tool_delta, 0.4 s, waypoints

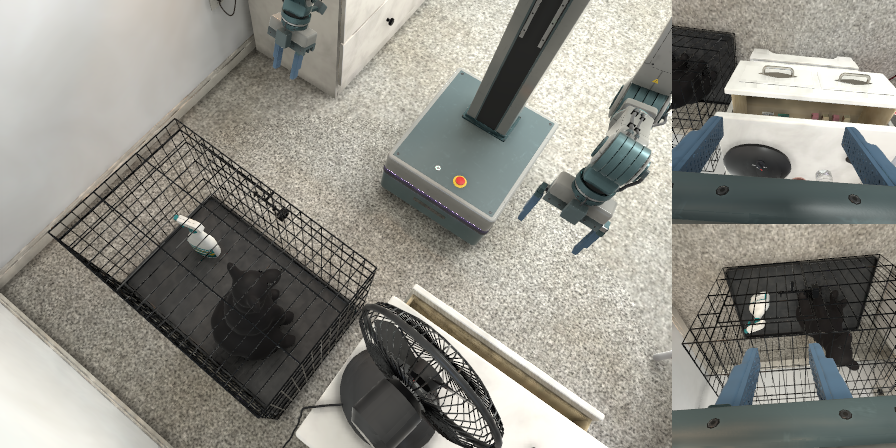R -101 975 832, -22 93 -29, 79 0 -61, 45. L 452 879 358, -17 96 -23, 80 0 -59, 110. Camera 1742, 3 92 39, 100 -3 0

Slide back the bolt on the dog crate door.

R429549563501473500494 L518524453500482500500
